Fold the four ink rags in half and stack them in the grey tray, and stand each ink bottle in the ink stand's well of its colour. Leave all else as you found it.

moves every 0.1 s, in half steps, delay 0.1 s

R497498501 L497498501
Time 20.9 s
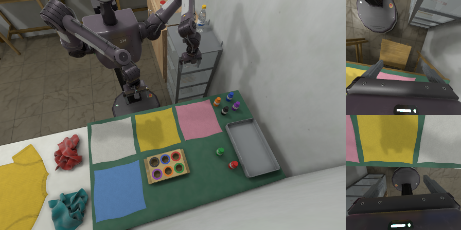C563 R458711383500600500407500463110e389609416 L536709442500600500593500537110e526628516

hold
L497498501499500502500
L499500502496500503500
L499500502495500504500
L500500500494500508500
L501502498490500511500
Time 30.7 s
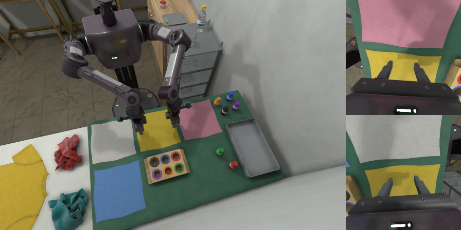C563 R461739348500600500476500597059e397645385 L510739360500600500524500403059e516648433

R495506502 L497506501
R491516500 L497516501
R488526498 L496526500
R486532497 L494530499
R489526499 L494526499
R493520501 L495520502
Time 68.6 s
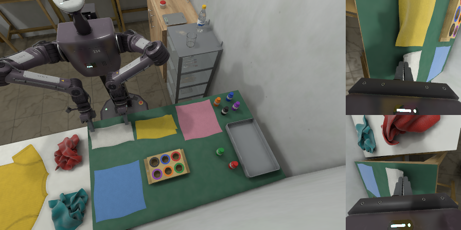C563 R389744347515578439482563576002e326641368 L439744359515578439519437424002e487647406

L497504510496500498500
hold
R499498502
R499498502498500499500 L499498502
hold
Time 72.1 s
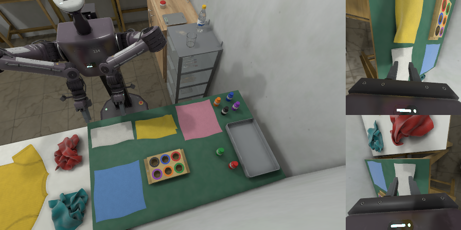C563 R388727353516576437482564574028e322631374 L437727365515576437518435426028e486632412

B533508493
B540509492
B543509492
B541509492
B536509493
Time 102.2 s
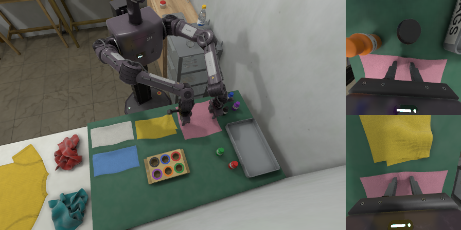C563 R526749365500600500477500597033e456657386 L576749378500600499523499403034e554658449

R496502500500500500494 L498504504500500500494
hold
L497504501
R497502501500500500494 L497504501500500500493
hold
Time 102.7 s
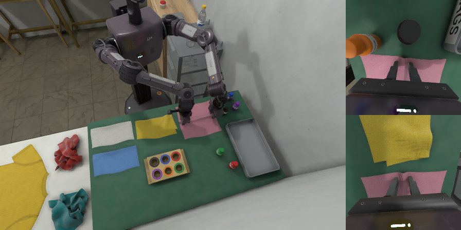C563 R526749365500600500477500597022e456657386 L576749378500600499523500403022e554658448

R497502501500500500493 L498502504500500500494
hold
R496500500
R496500500500500500492 L496502503500500500492
R497500501500500500492 L496500503500500500492
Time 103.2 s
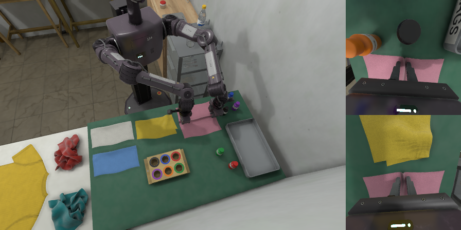C563 R526749365500600500477500597009e456657386 L576749378500600499523499403010e554658449

R497500501500500500495 L496500503500500500495
hold
hold
hold
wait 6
R497490501498500499500 L497492501
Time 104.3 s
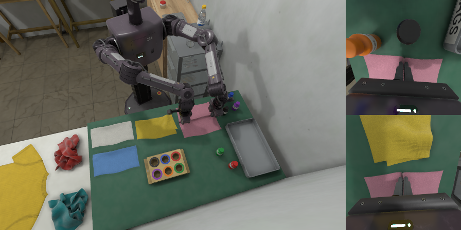C563 R526749365500600500477500597002e456657386 L576749378500600499523499403002e554658449

R498480499496500498500 L497482501498500499500
R496470498495500497500 L498468499495500497500
R496462498494500499500 L499460497492500498500
R497458494492500498500 L498458495492500498500
R497460492492500498500 L499458493492500498500
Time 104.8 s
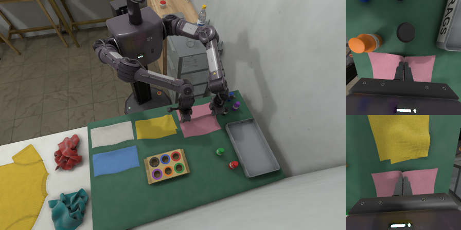C563 R526741364501600495477505597002e454651386 L576741376501600495523495403002e556654452

R497460489492502498500 L498460490492500498500
R498460487492500498500 L498460487492500498500
R498460487492500498500 L498460490492500498500
R497460489492500498500 L498458490492500498500
R497460489492500498500 L498460490492500498500
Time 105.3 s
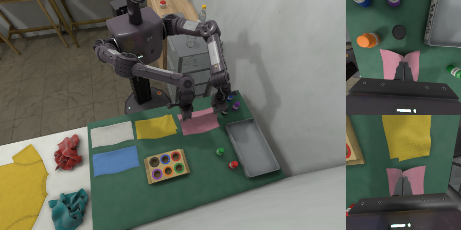C563 R526730361503599487477513596002e452645388 L576730373503599487523487403002e557649455

R498460487492500498500 L498460487492500498500
R498462487492500498500 L498460487492500498500
R498462487492500498500 L499460488493500496500
R497468492 L497468492495500497500
R497476494496500498500 L497478494496500500500
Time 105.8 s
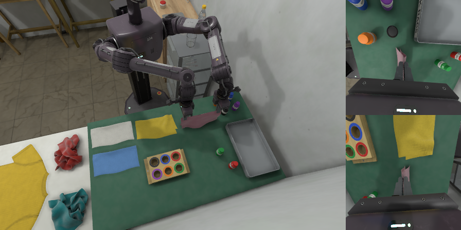C563 R527720357505598481477520595002e451640390 L576720370505598481522480405002e556645457

L496488498
hold
R497506505 L497506505
R495512509 L495512509
R494520511 L495520513
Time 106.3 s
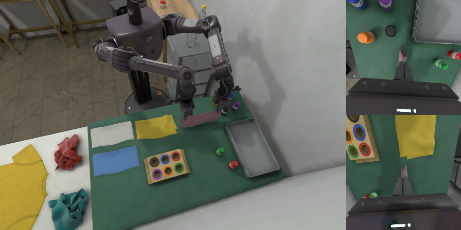C563 R526720357505598480477521595002e451640390 L576720370504598480522479405002e557645458

R493524514 L494524515
R492526519498500499500 L492526519496500498500
R492524520494500499500 L493524521495500497500e519502524
R492520523490500497500 L492522523492500498500e523504533
R492518523486500497500 L491518525488500498500
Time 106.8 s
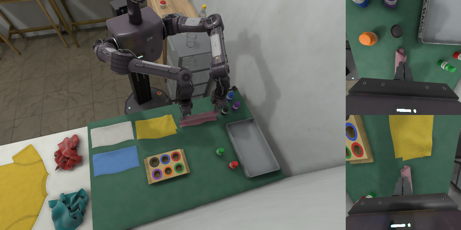C563 R525727362506597476478525594002e449641387 L575727374506597476522475406002e563646465

R491518522486500497500 L491516525486500497500
R491516525487500495500 L494516524486500497500
R491516525487500495500 L492516523487500495500
R491516522488500498500 L490516524487500495500
R490516524488500498500 L491516525486500497500
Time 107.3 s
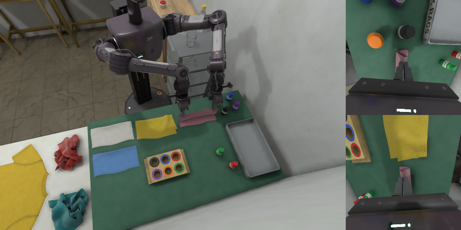C563 R524732368509593464478537590002e448641387 L574732381509593463521462410002e571649479

R491516525488500496500 L491516525488500498500
R491518525488500496500 L491516525488500498500
R491518525488500498500 L491516525488500496500
R492518523488500498500 L491518525488500496500
R491516522488500498500 L491518525488500496500
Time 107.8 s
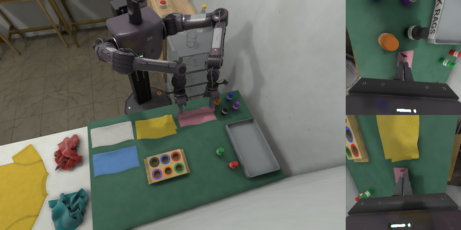C563 R522737375511588453480548585002e452642389 L572737388511587453520452415002e576654491

R490518524488500496500 L492516523488500498500
R491518525488500496500 L491516522488500498500
R491516525488500496500 L490516524488500496500e510534537
R491516525488500498500 L491516525488500496500
R492516523488500498500 L492516523488500498500
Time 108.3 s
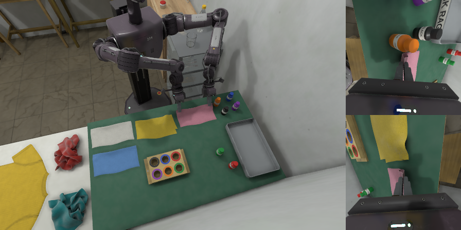C563 R521742382514581444481558579002e458644393 L570742394514581443519442421002e579661503

R492516523488500496500 L492516523488500498500
R492514519490500497500 L494514520490500497500
R493510514492500498500 L494508515495500497500
L495502506
hold
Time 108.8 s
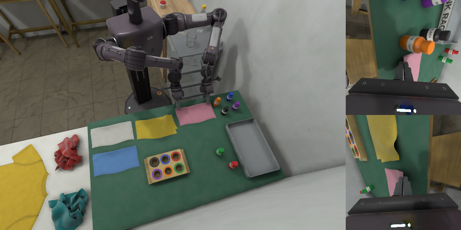C563 R520746386515576437482564574002e463646397 L570746399515577438518436425002e579665510

hold
hold
hold
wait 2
R497498501 L498496499498500499500
hold
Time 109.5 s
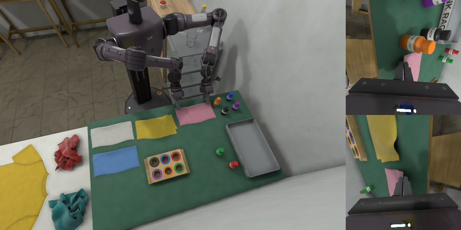C563 R520746386515577437482564574002e463646397 L570746398515577438518436425002e579665510

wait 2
R497498501
hold
R497498501500502500526 L497498501500500500526
R498496499 L496496498
R498494495 L498494495
R499492493 L499492493
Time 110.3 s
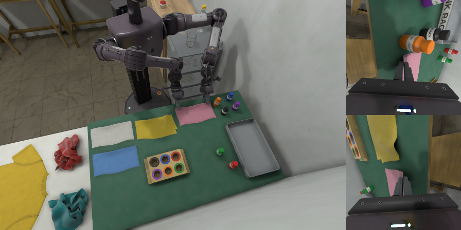C563 R520745385514577437482564575011e462646397 L570745398515577437518436426018e579665509

R498492495 L498492495
R499490497 L499490497
R496488503 L499486502
R493484512 L495482513
R493480521e501478519 L491480522
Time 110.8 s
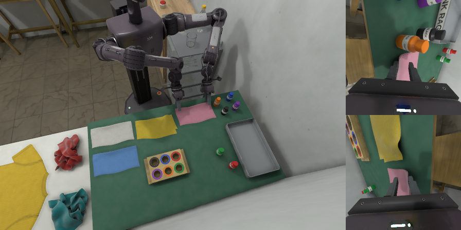C563 R520742385514577437483564575028e461645397 L570742398515577437518436426028e579665510

R491480527e505468530 L491480527
R490478528e502472526 L492478528
R492470523e497470523 L492470523
R493462517e491462525 L492462516
R494452511e484462517 L494450508
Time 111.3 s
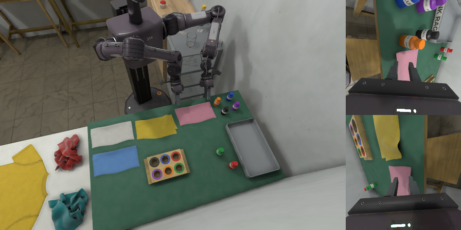C563 R518735392515577437483564575028e461635404 L568735404515576437518435426028e577665518

R495446504e480462517 L496444503
R496464500e486472513 L497462501
R498486499
hold
hold
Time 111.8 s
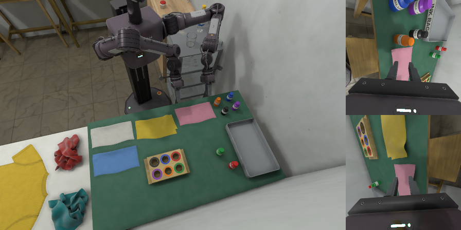C563 R518727392515577437483564575028e458629407 L568727404515577437518436426028e577663519

hold
hold
R495498502
L496498500
L496498500
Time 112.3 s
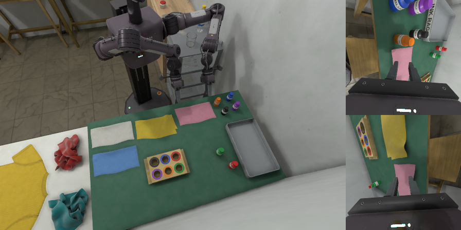C563 R518727392514577437482564575028e458629407 L568728404515577437518436426028e577663519

hold
hold
hold
R496500500 B500500494
B500501483
B500502471
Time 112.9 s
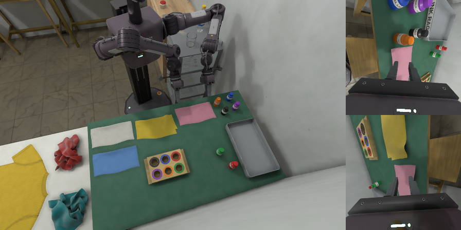C563 R516727391513577437484564575028e456629407 L566727402514576437516436425028e578663516

B500503460
B500504451
R497498501 B501504442
B501504435
B501505429
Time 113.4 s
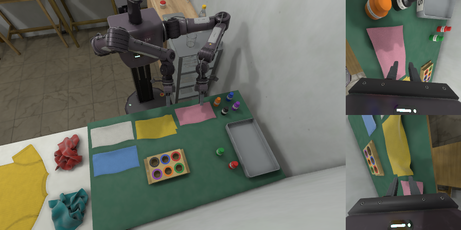C563 R497727380500577436499564577028e442629407 L549728381501576436501436424028e583663490

B500505426
B500505424
B501505424
B501505426
B501505430
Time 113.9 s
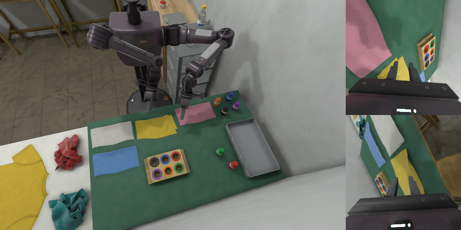C563 R467727371482577438521564574028e422629413 L516727357482577438479436426028e581663453

B500505435
B500504443
B500503451
B501502461
B500502472
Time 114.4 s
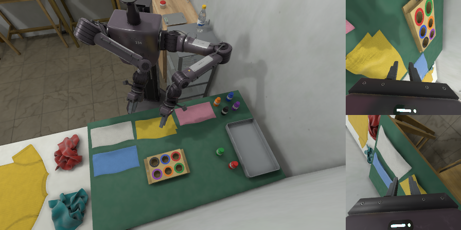C563 R444727371470577443536564568028e409629421 L490727347470577443464436432028e573663427

B500501484
hold
hold
hold
hold
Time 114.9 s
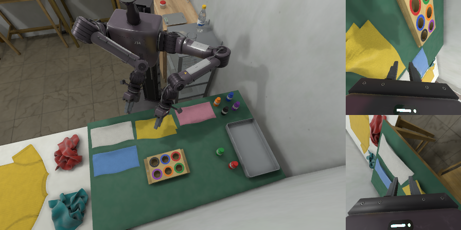C563 R441727371468577444538564566028e407629422 L486728346468577444462436433028e571663423

hold
R499496502 L499496502
R498486504e501490498 L499486502e499488497
R498468504e501472498 L498468504e499470497
R498456504e501460498 L498454504e499458497
R498450504e500456500 L498448504e498454499
R498450504e500458500 L498450504e498456499
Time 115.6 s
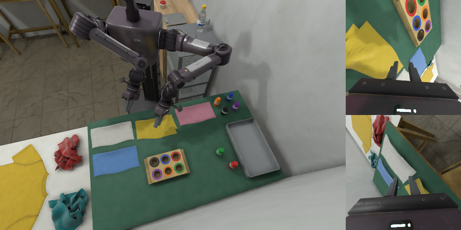C563 R441720371468577444538564566028e407620423 L486720346468576444462436433028e571655424

R499458502e503462499 L498458504e499460497
R499474502e505470494 L499472502e497464496
hold
hold
hold
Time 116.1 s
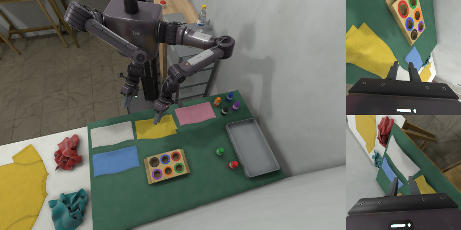C563 R441713371468577444538564567028e407614422 L486713346468577444462436433028e571648423

hold
hold
R491496504500498500500e497494505 L503500506502494501500
R483496507e493488510 L509504509504484505500
R474498511502496501500e483488507 L514506512506476505500
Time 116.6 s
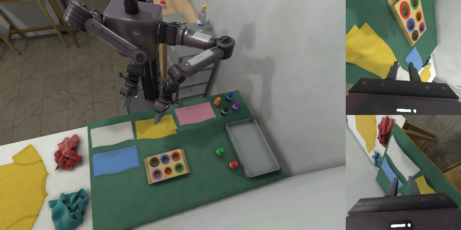C563 R440712371468577444537564567028e406613424 L487713346470577444467436430028e571649424

R468500513504496502500e471490503 L519508515508470506503
R464498513504496500500e467492503 L519510515510468507500
R464498513504494500500 L521512516510468507504
R464498513502494501500 L521512516510468507500
R466500514502494501500 L523512517510468507500
